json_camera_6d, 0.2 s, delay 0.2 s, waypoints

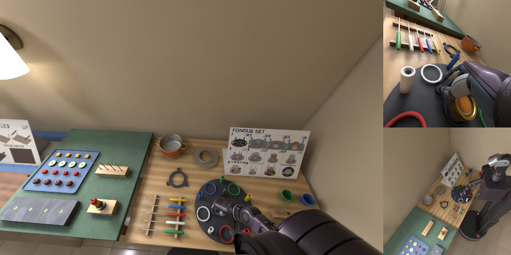R 118 408 678, -17 73 66, -66 -58 48, 0, tips 12 35 103, 22 50 106, 4 40 103, -8 36 47, -19 35 43. Base. Head -17 47. Camera 824, 0 -68 -73
{"arm": {"position": [0.118, 0.408, 0.678], "rotation": [-0.733, 0.351, -0.583, -0.658, -0.583, 0.476], "gripper": 0.000, "thumb": [0.012, 0.035, 0.103], "index": [0.022, 0.050, 0.106], "middle": [0.004, 0.040, 0.103], "ring": [-0.008, 0.036, 0.047], "little": [-0.019, 0.035, 0.043]}, "base": [0.000, 0.000, 0.000], "head": [-0.299, 0.821]}

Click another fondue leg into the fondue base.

{"arm": {"position": [0.118, 0.408, 0.678], "rotation": [-0.732, 0.352, -0.583, -0.658, -0.584, 0.475], "gripper": 0.029, "thumb": [0.012, 0.020, 0.104], "index": [0.021, 0.064, 0.104], "middle": [0.004, 0.064, 0.105], "ring": [-0.008, 0.034, 0.052], "little": [-0.019, 0.034, 0.045]}, "base": [0.000, 0.000, -0.001], "head": [-0.299, 0.822]}
